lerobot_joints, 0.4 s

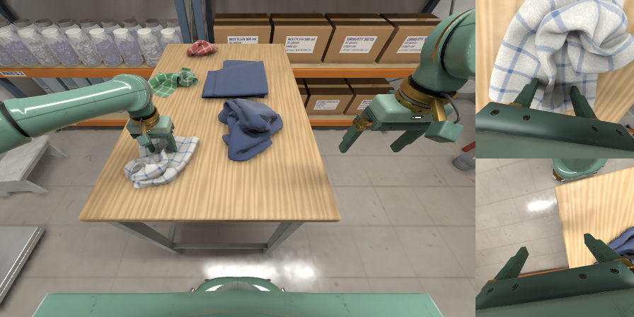R joints 106 67 -87 122 135 -117 94, 427 -299 962, 0 0 -100, -2 100 0, 110. L joints 89 44 -91 92 110 -97 79, 539 246 813, 0 0 -100, -2 100 0, 62. Torso joints 248. Base. Head 0 55. Camera 176 0 1271, 57 0 -82, 0 -100 0
{"right_j1.pos": 106.3, "right_j2.pos": 67.3, "right_j3.pos": -86.5, "right_j4.pos": 122.3, "right_j5.pos": 134.9, "right_j6.pos": -117.3, "right_j7.pos": 93.8, "right_grip.pos": 100, "left_j1.pos": 89.2, "left_j2.pos": 44.3, "left_j3.pos": -90.9, "left_j4.pos": 91.8, "left_j5.pos": 110.3, "left_j6.pos": -96.9, "left_j7.pos": 78.7, "left_grip.pos": 57, "t1.pos": 248.1, "forward.pos": 0.0, "left.pos": 0.0, "turn_left.pos": 0.0, "pan.pos": 0.0, "tilt.pos": 54.9}

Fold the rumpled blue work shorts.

{"right_j1.pos": 106.4, "right_j2.pos": 67.1, "right_j3.pos": -86.6, "right_j4.pos": 122.1, "right_j5.pos": 135.0, "right_j6.pos": -117.4, "right_j7.pos": 93.8, "right_grip.pos": 100, "left_j1.pos": 88.8, "left_j2.pos": 44.1, "left_j3.pos": -91.0, "left_j4.pos": 91.4, "left_j5.pos": 110.2, "left_j6.pos": -96.7, "left_j7.pos": 78.2, "left_grip.pos": 45, "t1.pos": 247.6, "forward.pos": 0.2, "left.pos": -0.1, "turn_left.pos": 0.0, "pan.pos": 0.0, "tilt.pos": 54.9}
